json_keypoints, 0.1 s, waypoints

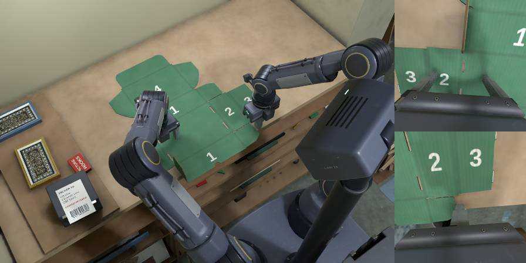R 405 -191 20, 0 0 -100, 0 -100 0, 0. L 521 119 15, 1 0 -100, 1 -100 0, 110. Base. Camera -183 433 1239, 46 -30 -83, -55 -83 -1
{"right": {"points": [404.8, -191.0, 140.3, 404.5, -181.2, 20.3, 404.6, -201.2, 20.3]}, "left": {"points": [519.6, 118.8, 134.8, 521.1, 53.8, 14.8, 520.1, 183.7, 14.7]}, "base": [0.0, 0.0, 0.000]}

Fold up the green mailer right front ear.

{"right": {"points": [405.8, -189.7, 133.8, 405.6, -179.7, 13.8, 405.6, -199.7, 13.8]}, "left": {"points": [517.6, 119.1, 122.5, 517.5, 54.0, 2.5, 517.5, 184.0, 2.5]}, "base": [-0.3, -0.3, 0.000]}
